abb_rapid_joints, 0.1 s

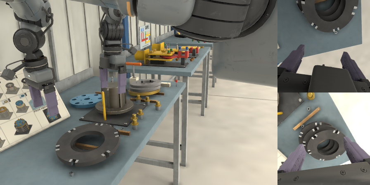R joints 102 15 -113 80 -68 16 75, 551 -67 229, 1 7 -100, -99 14 0, 94. L joints 103 26 -117 76 -69 19 43, 585 196 230, 0 -7 -100, -99 13 -1, 94. Torso joints 505. Base. Camera -125 611 523, 60 -74 -32, -78 -62 -3
T_ROB_R: MoveAbsJ [102.1,14.6,-112.7,80.5,-68.4,16.0,74.7], vmax, fine, tool0;
T_ROB_R: g_MoveTo 94.0;
T_ROB_L: MoveAbsJ [103.4,26.1,-117.3,76.4,-68.8,19.4,43.3], vmax, fine, tool0;
T_ROB_L: g_MoveTo 94.0;
Set_torso [505.4];
Set_base [0.0,0.0,0.0];

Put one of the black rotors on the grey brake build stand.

T_ROB_R: MoveAbsJ [103.1,14.7,-112.4,80.6,-69.0,16.7,74.8], vmax, fine, tool0;
T_ROB_L: MoveAbsJ [104.4,26.2,-117.2,76.7,-69.5,20.0,43.4], vmax, fine, tool0;
Set_torso [485.5];
